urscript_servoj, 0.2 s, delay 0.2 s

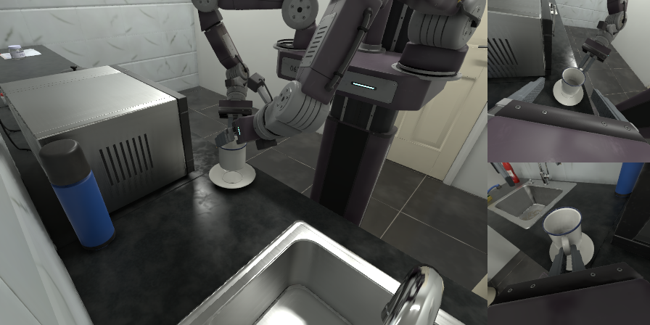R joints 57 78 132 104 53 -38, 316 -209 900, 58 53 -62, 68 -74 0, 13. L joints -8 63 86 61 64 34, 415 -72 1014, -26 -76 -60, -95 33 0, 110. Torso joints 802. Camera 821 336 1329, -59 -58 -56, -71 70 1
servoj([0.9894, 1.3546, 2.3046, 1.8167, 0.9262, -0.6556]) # right
rq_move(225) # right
servoj([-0.1410, 1.0982, 1.5070, 1.0677, 1.1203, 0.5858]) # left
rq_move(0) # left
set_torso([0.802])

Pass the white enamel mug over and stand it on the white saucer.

servoj([1.0059, 1.3882, 2.2886, 1.8290, 0.9313, -0.6751]) # right
rq_move(254) # right
servoj([-0.1414, 1.0996, 1.5030, 1.0652, 1.1228, 0.5893]) # left
